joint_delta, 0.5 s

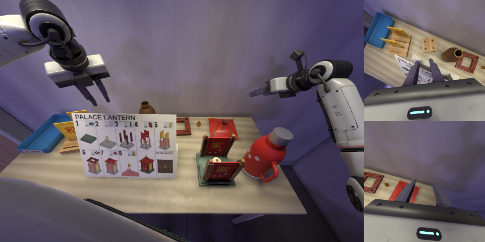R joints 62 19 -29 68 -136 74 -5, 743 -169 264, 64 31 -71, 43 -90 0, 60. L joints 106 79 -85 118 -99 106 85, 414 441 313, 23 28 -93, 77 -63 0, 34. Torso joints 395. Base. Camera 147 26 586, 67 22 -71, 31 -95 0

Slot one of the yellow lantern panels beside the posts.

R500500500499499500500500 L469560508374427527535500 B500500500
